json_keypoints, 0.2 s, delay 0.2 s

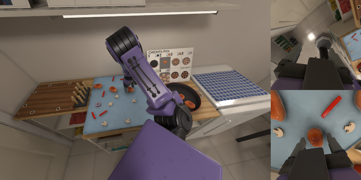R 443 -463 30, 0 1 -100, -4 -100 -1, 75. L 492 320 405, 0 0 -100, 0 -100 0, 94. Base. Head -54 49. Camera 96 -64 612, 39 -54 -75, -81 -58 0
{"right": {"points": [443.4, -464.0, 150.2, 444.7, -415.6, 30.5, 441.0, -511.0, 29.9]}, "left": {"points": [492.3, 319.5, 525.4, 492.4, 262.5, 405.4, 492.4, 376.5, 405.4]}, "base": [0.0, 0.0, 0.000], "head": [-0.948, 0.849]}

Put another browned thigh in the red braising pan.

{"right": {"points": [442.8, -463.1, 141.7, 444.9, -415.4, 21.7, 440.7, -510.7, 21.7]}, "left": {"points": [492.3, 319.8, 525.3, 492.3, 262.8, 405.3, 492.3, 376.8, 405.3]}, "base": [0.2, 0.0, -0.001]}
